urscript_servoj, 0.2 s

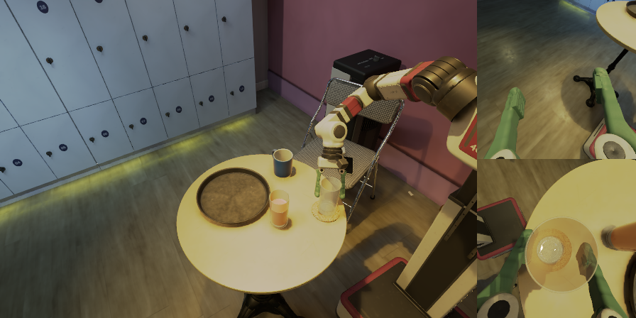R joints -30 57 107 -95 50 -63, 267 -305 885, 35 45 -83, 79 -62 0, 64. L joints 4 39 70 -79 56 -64, 480 296 919, 61 -62 -50, -56 -78 28, 100. Torso joints 825. Camera 785 139 1620, -31 -69 -66, -88 47 -8
servoj([-0.5314, 0.9866, 1.8702, -1.6617, 0.8774, -1.0937]) # right
rq_move(91) # right
servoj([0.0760, 0.6731, 1.2297, -1.3820, 0.9725, -1.1165]) # left
rq_move(0) # left
set_torso([0.825])

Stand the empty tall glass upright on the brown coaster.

servoj([-0.5301, 0.9729, 1.8566, -1.6660, 0.8824, -1.1092]) # right
rq_move(121) # right
servoj([0.0761, 0.6729, 1.2286, -1.3812, 0.9726, -1.1179]) # left
